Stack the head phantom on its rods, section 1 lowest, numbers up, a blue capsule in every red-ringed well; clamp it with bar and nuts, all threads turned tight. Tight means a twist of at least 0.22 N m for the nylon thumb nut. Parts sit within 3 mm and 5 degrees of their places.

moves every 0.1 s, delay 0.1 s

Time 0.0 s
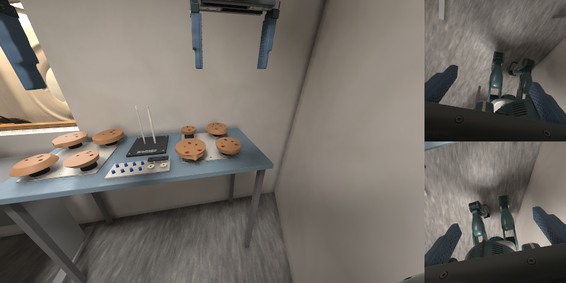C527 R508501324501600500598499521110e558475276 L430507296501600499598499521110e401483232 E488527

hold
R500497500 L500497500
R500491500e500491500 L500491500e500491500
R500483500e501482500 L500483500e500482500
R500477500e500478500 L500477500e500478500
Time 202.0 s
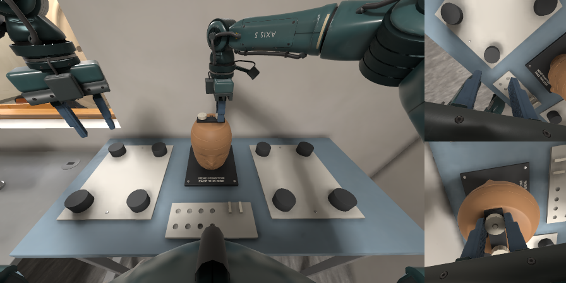C540 R505563352500600499510499400027e562505303 L437548314500600499583500556042e380518272 E500540

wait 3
R500500501500523500500e497493496
R500500501500546500500
R500500501500554500500
R500500501500555500500
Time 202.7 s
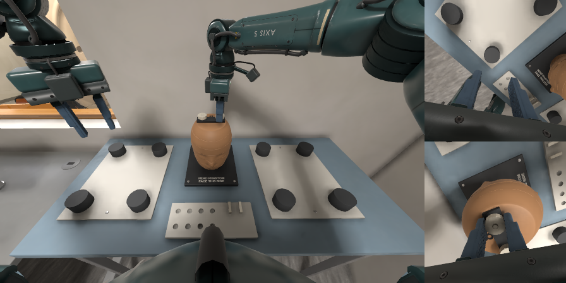C540 R505563352500600499466499406027e561502302 L437548314500600499583500556042e380518272 E500540

R500499501500555500500
R500499501500555500500e491489493
R500499501500556500500e493492495
R500499501500555500500
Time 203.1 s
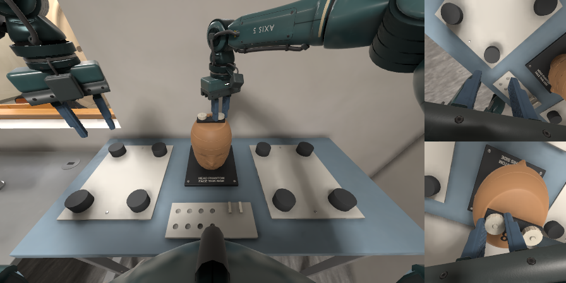C540 R505563352500600499412500452027e559499300 L437548314500600499583500556042e380518272 E500540

R500499501500555500500e499499499
R500499501500555500500
R500499501500555500500e501502501
R500499500500552500500
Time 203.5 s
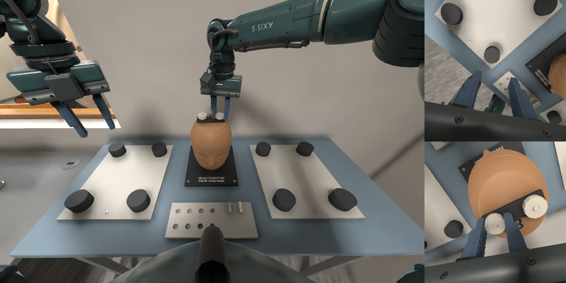C540 R505563352500600499409500542026e558498299 L437548314500600499583500556042e380518272 E500540

R500499500500532500500
R500499500500512500500
hold
hold
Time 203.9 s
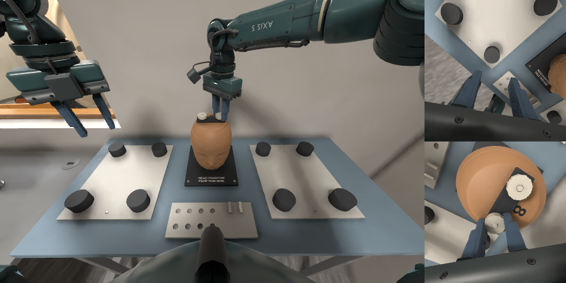C540 R505563352500600499431501572026e557498299 L437548314500600499583500556042e380518272 E500540

hold
hold
R499499500
R499498500
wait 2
R499498500500515500500e503503502
R499498500500530500500
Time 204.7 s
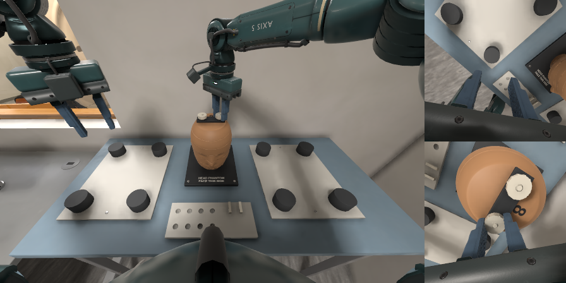C540 R505563352501600499437501578026e558498299 L437548314500600499583500556042e380518272 E500540

R499498500500536501500
R499498500500536500500e501501500
R499498500500536500500
R499498500500535501500
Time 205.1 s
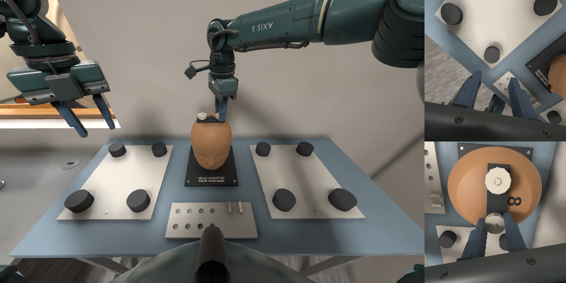C540 R505563352501600499476501597026e558498299 L437548314500600499583500556042e380518272 E500540

R499498500500523500500
R499498500501510500500
hold
hold
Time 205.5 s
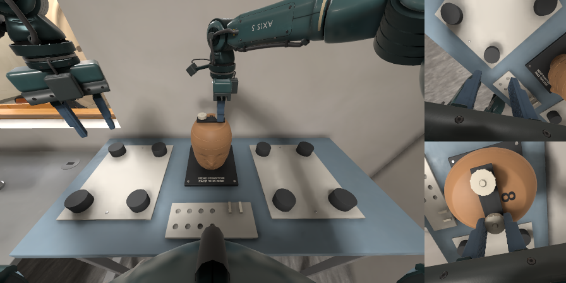C540 R505563352500600499500501600026e557497299 L437548314500600499583500556042e380518272 E500540

R499498501500503500516
hold
hold
hold
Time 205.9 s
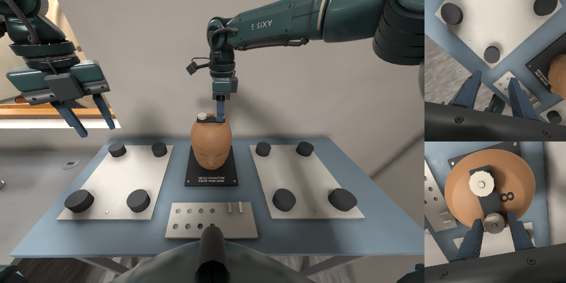C540 R505562352500600499502501600042e557497299 L437548314500600499583500556042e380518272 E500540

R501499499
R501491499
R502481499500498500500
R508477495500495500500
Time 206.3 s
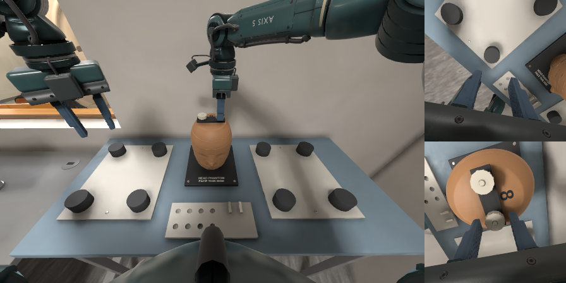C540 R505558352500600499501501600042e557496298 L437548314500600499583500556042e380518272 E500540

R516480489500494500500
R528487481500491500500
R538493475500488500500
R543496472500486500500
